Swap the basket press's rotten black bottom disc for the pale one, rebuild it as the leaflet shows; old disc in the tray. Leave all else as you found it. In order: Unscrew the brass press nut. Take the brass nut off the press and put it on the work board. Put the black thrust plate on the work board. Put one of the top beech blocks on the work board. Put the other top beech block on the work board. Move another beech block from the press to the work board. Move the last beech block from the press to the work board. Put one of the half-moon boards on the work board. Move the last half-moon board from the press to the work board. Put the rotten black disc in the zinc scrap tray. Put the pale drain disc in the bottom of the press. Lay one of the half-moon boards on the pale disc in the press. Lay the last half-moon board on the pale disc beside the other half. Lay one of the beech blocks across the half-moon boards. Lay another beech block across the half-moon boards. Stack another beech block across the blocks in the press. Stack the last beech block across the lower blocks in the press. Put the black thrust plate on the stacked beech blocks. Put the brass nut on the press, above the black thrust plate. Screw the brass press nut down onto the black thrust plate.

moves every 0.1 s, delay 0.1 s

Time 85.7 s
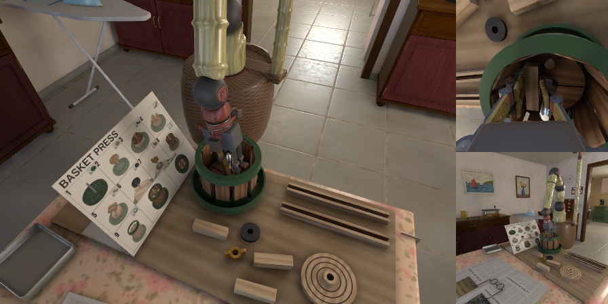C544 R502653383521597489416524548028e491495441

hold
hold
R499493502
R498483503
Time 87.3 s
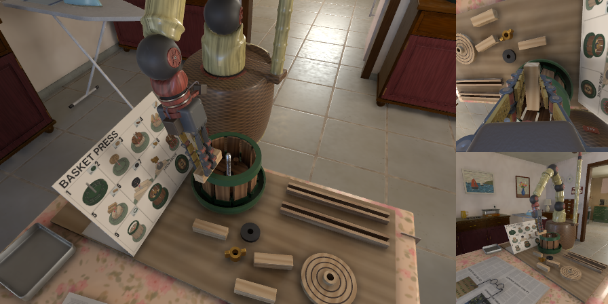C544 R477624364523597490414525545027e480487444

R463528471499497501500
R469539475499497501500
R475548480499497501500
R480550484
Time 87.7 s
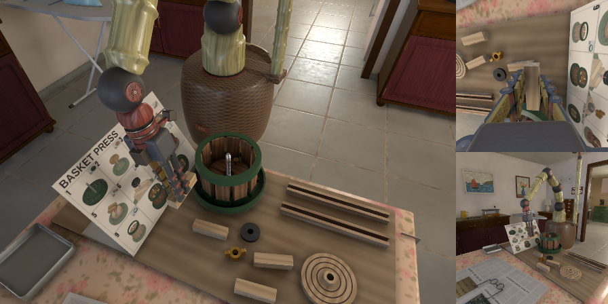C544 R462637352523597492412524540027e471500429

R485553489499498500500
R489552493
R494546498
R499535500
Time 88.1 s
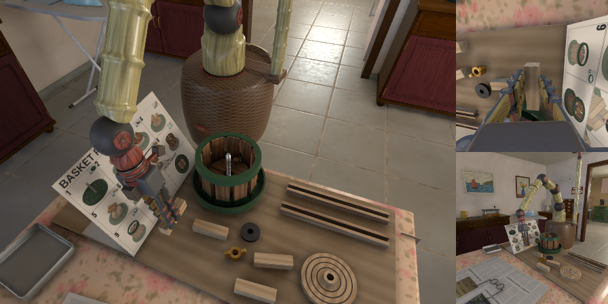C544 R456656347523597492411525538027e466512420

R501522501
R502513503499500501510
R500505502499500501508
hold
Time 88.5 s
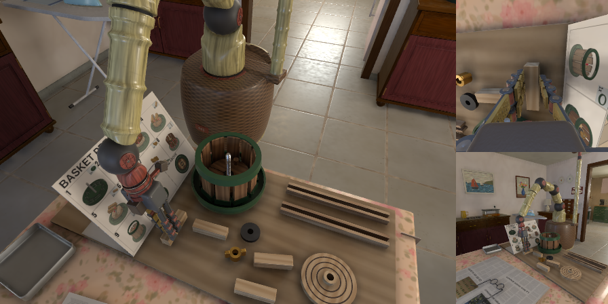C544 R456667347523597491411524538027e464519416

hold
R500498500
hold
hold
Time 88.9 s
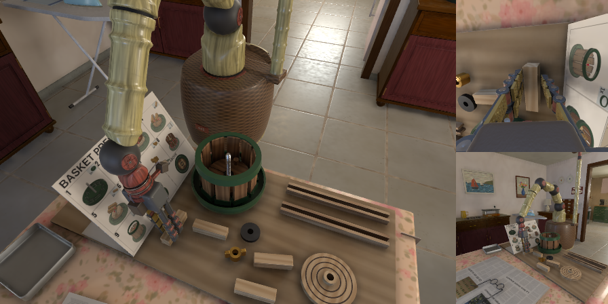C544 R456668347522597491411524538035e464519415

hold
hold
R500490501
R500480501500500500488
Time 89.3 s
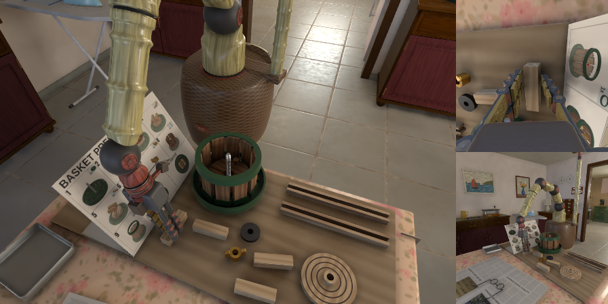C544 R456668347522597491411524538035e464519415

R502464503
R506454508501499501500
R513449514501498503500
R520451521502497504500
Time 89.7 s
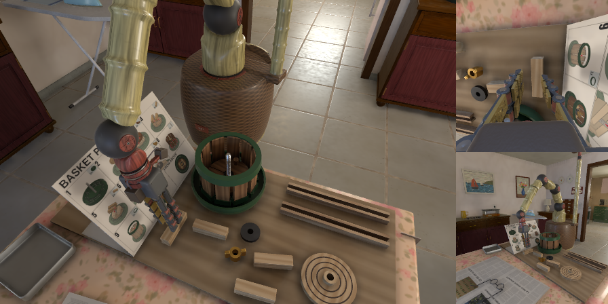C544 R458654348521597491410523537031e467511421

R524454525503496505500
R527456527503496506500
R530463530503496507500
R534471535503496507500
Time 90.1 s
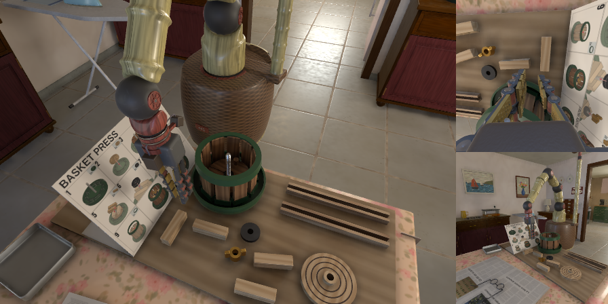C544 R468636358514599495407515534023e477496433

R538483539503495506500
R539492540503495506500
R536498537503496505500
R531499531502497504500
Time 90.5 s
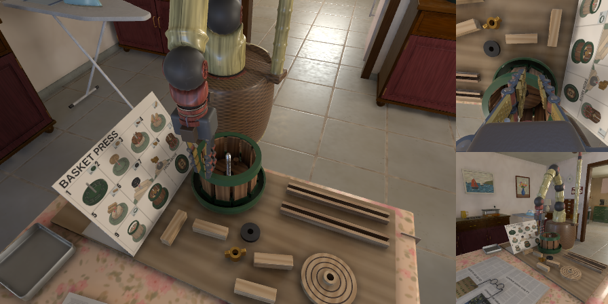C544 R485630374503600499404504528023e490485447

R522500523502498503500
R513500515
R506499508
R501498503500500500500
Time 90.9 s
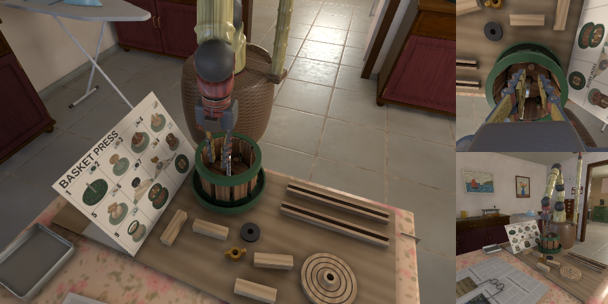C544 R492631380500600500403500526023e493484451

hold
R500499501
hold
hold
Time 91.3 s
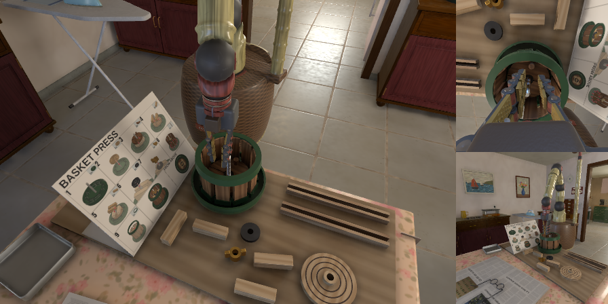C544 R492631381500600500403500526023e493484451

hold
Re499500492
hold
R500499501
hold
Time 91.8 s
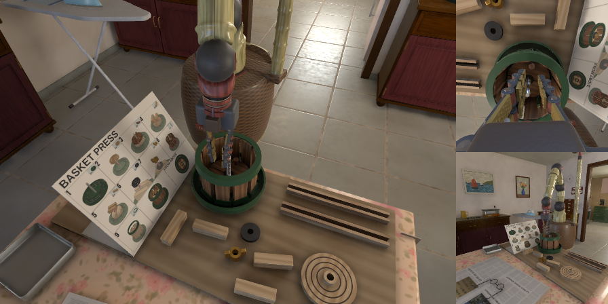C544 R492631380500600500403500526023e493484450

hold
R500498502
R500502502
R500509502
R499519501
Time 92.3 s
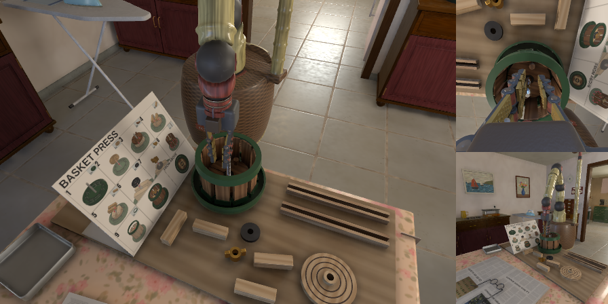C544 R492632381500600500403500526023e493484450

R499529500
R499536500
R499539501
R499534501
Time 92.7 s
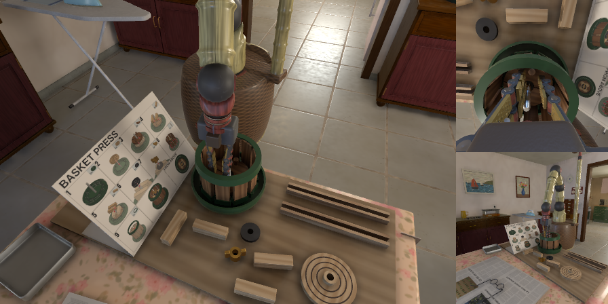C544 R492645380500600501403500526023e493489442

R499528502
R499519501
R500513501
R500507500
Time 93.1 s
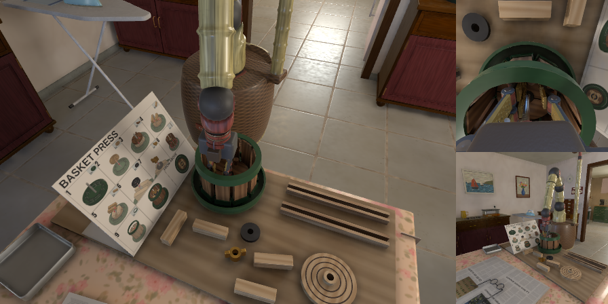C544 R492656380500600501403500526023e493496434

hold
hold
hold
R499499502500500500485
hold
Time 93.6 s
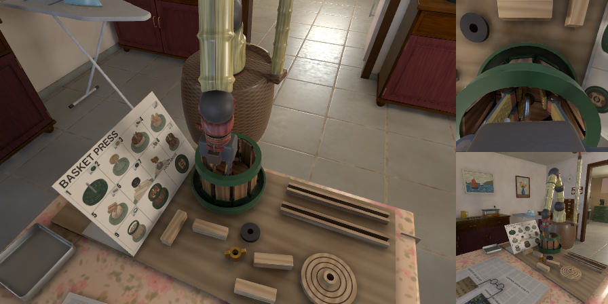C544 R492657380500600500403500526023e493498432

hold
R500498501
hold
hold
